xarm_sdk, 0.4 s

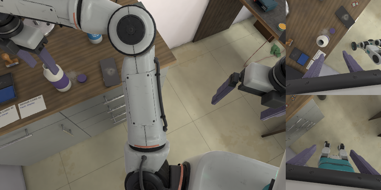R 301 52 292, 0 0 -100, 0 -100 0, 128. L 247 653 258, -1 -1 -100, 0 -100 1, 70. Camera 50 269 765, 38 10 -92, 32 -95 3
right.set_servo_cartesian([300.6, 52.3, 291.6, -179.8, -0.1, -0.1])
right.set_gripper_position(850)
left.set_servo_cartesian([246.7, 653.1, 258.5, 179.5, 0.5, 0.0])
left.set_gripper_position(467)

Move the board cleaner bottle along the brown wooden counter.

right.set_servo_cartesian([300.6, 52.2, 291.2, -179.9, -0.1, -0.1])
left.set_servo_cartesian([287.3, 706.0, 224.3, 180.0, 0.0, 0.0])
